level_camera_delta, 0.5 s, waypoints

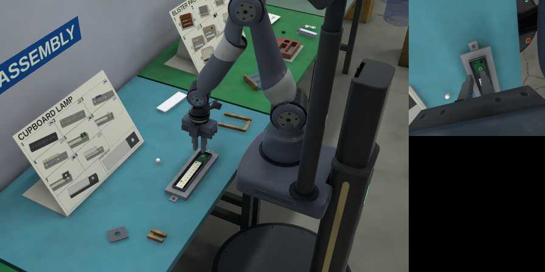R -15 1135 1339, 0 100 0, 89 0 -46, 19. Base. Camera 1204, 0 63 78, 100 0 0

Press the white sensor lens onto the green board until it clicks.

R377487500500499500500 B500500500
